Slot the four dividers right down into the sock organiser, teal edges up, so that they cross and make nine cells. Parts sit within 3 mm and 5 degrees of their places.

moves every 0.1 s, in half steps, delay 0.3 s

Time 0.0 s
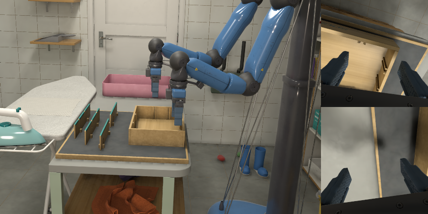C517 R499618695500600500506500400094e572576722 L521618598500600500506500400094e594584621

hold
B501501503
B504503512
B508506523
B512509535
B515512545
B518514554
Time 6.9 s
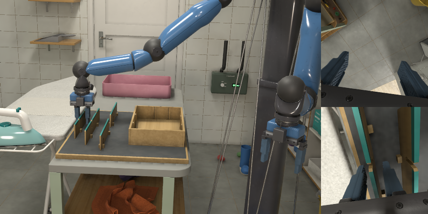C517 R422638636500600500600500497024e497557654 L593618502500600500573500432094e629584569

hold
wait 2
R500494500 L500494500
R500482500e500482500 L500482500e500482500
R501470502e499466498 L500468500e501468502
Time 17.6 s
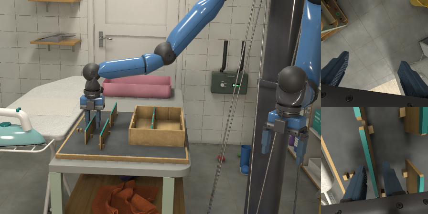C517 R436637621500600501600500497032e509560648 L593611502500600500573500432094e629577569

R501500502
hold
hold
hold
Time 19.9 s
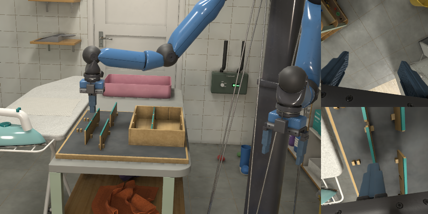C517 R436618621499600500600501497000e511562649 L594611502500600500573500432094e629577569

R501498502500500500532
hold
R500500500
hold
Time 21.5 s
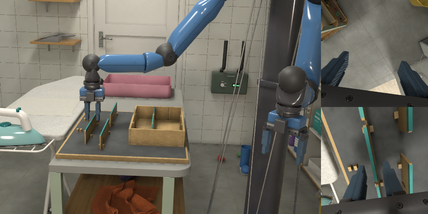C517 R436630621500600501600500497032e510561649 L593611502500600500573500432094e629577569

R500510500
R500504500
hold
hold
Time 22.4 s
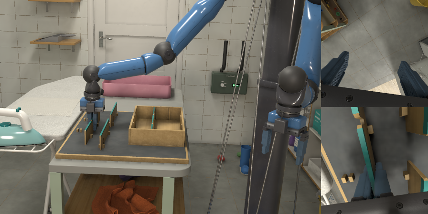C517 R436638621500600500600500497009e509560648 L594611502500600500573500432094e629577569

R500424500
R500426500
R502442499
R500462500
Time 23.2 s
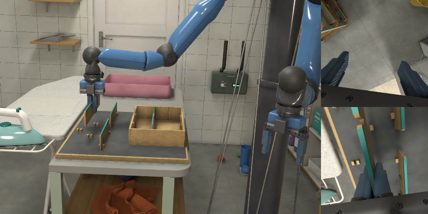C517 R436618621500600500600500497009e511562649 L594611502500600500573500432094e629577569

hold
R508498502500506500500
R518498502500518500500
R538498503500544500500
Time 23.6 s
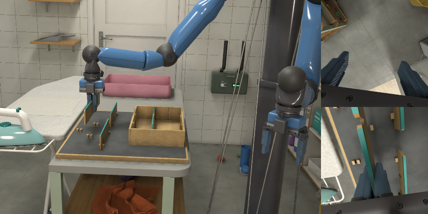C517 R436618621500600500600500497009e511562649 L593611502500600500573500432094e629577569

R561498505500570500500
R578500508500586500500
R585500508500594500500
R587500507499598498500
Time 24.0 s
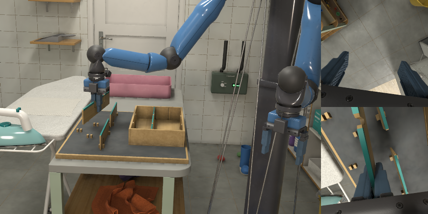C517 R444618622499600500593501464009e519568651 L593611502500600500573500432094e629577569

R587500507501598497500
R585500508501598497500
R585500508500600500500
R587500507500600500500
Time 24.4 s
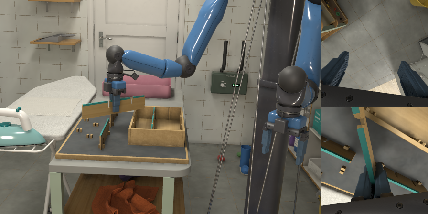C517 R463618623500600500545500411009e534576655 L594611502500600500573500432094e629577569

R586500510499598498500
R586500510499598498500
R585500508499598498500
R584500506499598498500
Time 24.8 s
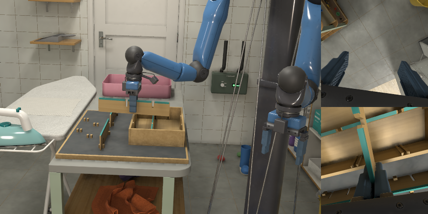C517 R482618625500600500471500404009e550581661 L593611502500600500573500432094e629577569

R584500506497598499500
R578500505496590498500
R568500505496580498500
R554500505496562498500
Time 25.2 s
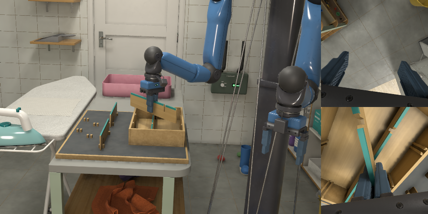C517 R501618626500600499413499451009e565583669 L593611502500600500573500432094e629577569

R538500503496544498500
R520500501499526498500
R507500500500512500500
R503500501
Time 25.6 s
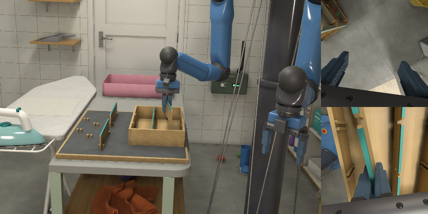C517 R514618627500600496400500497009e574582676 L594611502500600500573500432094e629577569

hold
hold
R500504500499500498500
R497510499
R497512499
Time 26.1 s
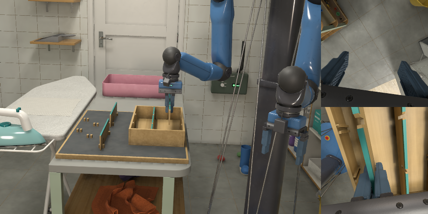C517 R515618627500600496400500503009e575582677 L593611502500600500573500432094e629577569

R500514500
R501512504
R500508507
R502508506503500501500
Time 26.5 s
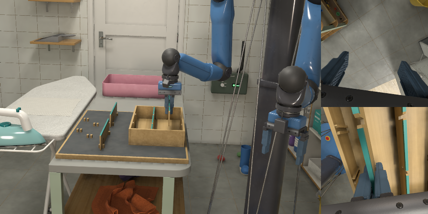C517 R515620626500600496400500503009e575582677 L593611502500600500573500432094e629577569

R502512503504500499500
R501522502504502499500
R500532500504502499500
R500538500503500501500
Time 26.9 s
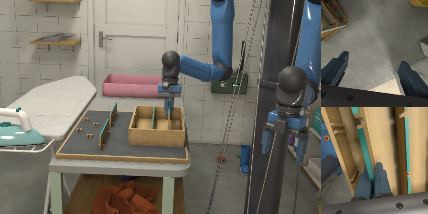C517 R515622627500600497400500502009e575582677 L594611502500600500573500432094e629577569

R500540500
R502536499
R502532499500500500500
R500524500
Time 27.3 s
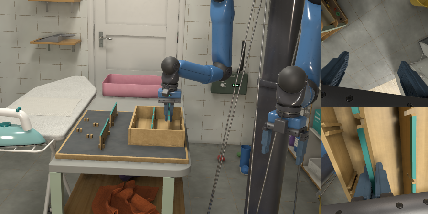C517 R515630627500600500400500503009e576582678 L593611502500600500573500432094e629577569

R500514500
R500506500
hold
hold
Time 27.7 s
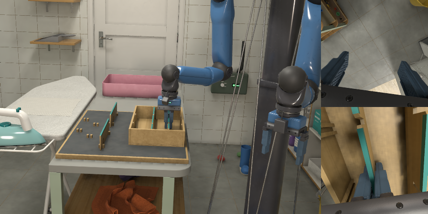C517 R515636627500600500400500503009e576582678 L593611502500600500573500432094e629577569

R500504500500500500513
hold
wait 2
R500502500
hold
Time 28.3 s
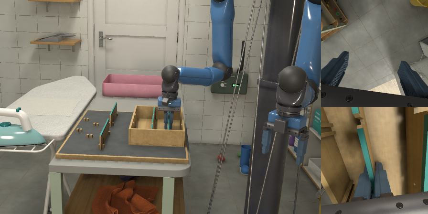C517 R515637627500600500400500503009e576582678 L594611502500600500573500432094e629577569

R500490500500500500510
R500480500
R500462500
R501440502
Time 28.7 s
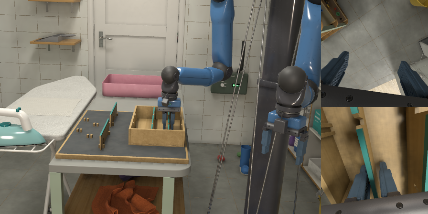C517 R515637627500600500400500503028e576582678 L593611502500600500573500432094e629577569

R496438498
R487452492
R466470482
R436488466
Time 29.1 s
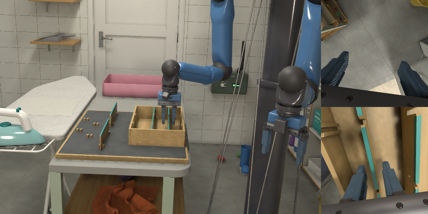C517 R515627627500600500400500503032e575582677 L594611502500600500573500432094e629577569

R413496453
R398500446
R393500442
R393498442
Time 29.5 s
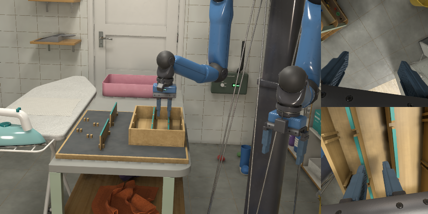C517 R504621621500600500400500503032e562583667 L594611502500600500573500432094e629577569

R394498443
R394498443
R398498446
R408500449
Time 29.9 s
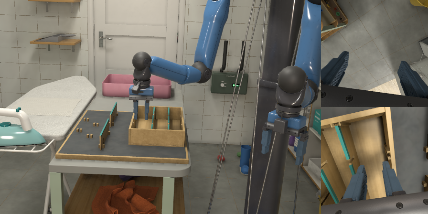C517 R480621609501600500400501503032e541578652 L593611502500600500573500432094e629577569

R423500458
R443498469
R465498480
R483500490
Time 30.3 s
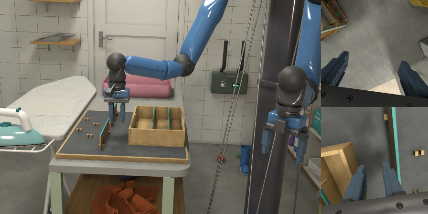C517 R459621598501600500400501503032e523567641 L593611502500600500573500432094e629577569

R493500497
hold
hold
hold
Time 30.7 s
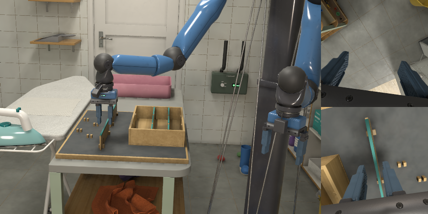C517 R452621594500600500400500503032e518563638 L593611502500600500573500432094e629577569

R500506500
R500514500
R500528500
R500544500
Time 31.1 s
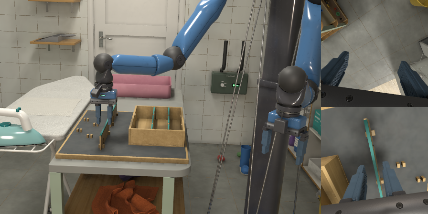C517 R451622594500600500400500503032e518563638 L593611502500600500573500432094e629577569

R500552500
R500550500
R500540500
R500528500498498501468
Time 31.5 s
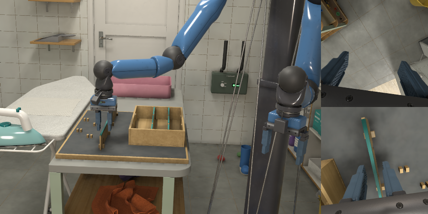C517 R452631594500600500400500503032e517562638 L594611502500600500573500432094e629577569

R500516500
R500506500500500500500
R501502502
hold
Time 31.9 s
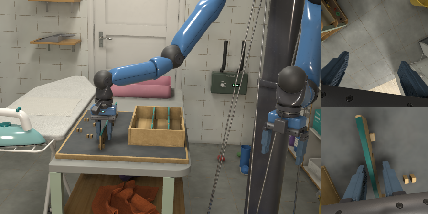C517 R451638594500600500400500502032e516561637 L593611502500600500573500432094e629577569

hold
hold
hold
hold
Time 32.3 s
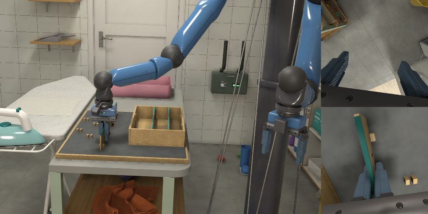C517 R451638594500600500400500502008e516561637 L593611502500600500573500432094e629577569

R500486500
R500470500
R500448500
R501428502
R501426502
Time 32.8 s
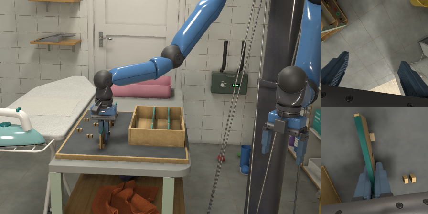C517 R451635594500600500400500502008e517562637 L593611502500600500573500432094e629577569

R502440499
R502464499
R500482500
hold
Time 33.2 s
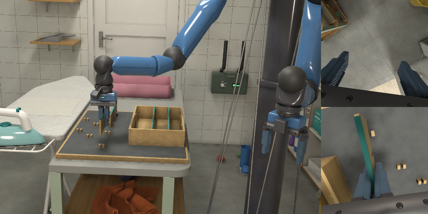C517 R451620594500600500400500502008e518563638 L594611502500600500573500432094e629577569

hold
hold
hold
R509498503500492500500
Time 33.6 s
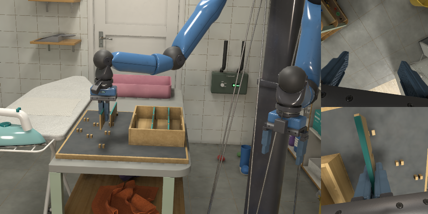C517 R451618594500600500400500502008e518563638 L593611502500600500573500432094e629577569

R523498506500482500500
R554500512500458500500
R584500521500432500500
R606500528500416500500
R614500529500408500500
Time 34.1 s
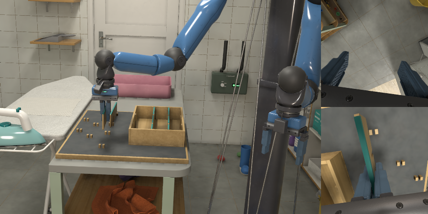C517 R455618595500600500400500492008e523567640 L593611502500600500573500432094e629577569

R617500530501404502500
R612500531502406503500
R603502527504412502500
R592502522505422504500
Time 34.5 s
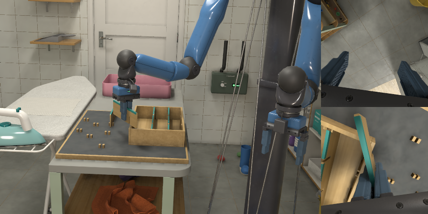C517 R478618600499600499426499432008e542578651 L594611502500600500573500432094e629577569

R573502519503440505500
R551500514502458503500
R527500508501476502500
R512500504500488500500
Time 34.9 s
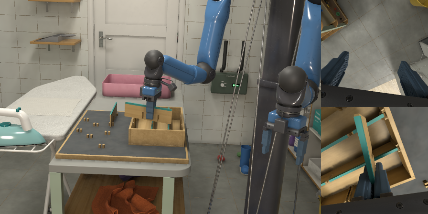C517 R500618605495600500481500402008e558582661 L594611502500600500573500432094e629577569

hold
hold
R500500500
hold
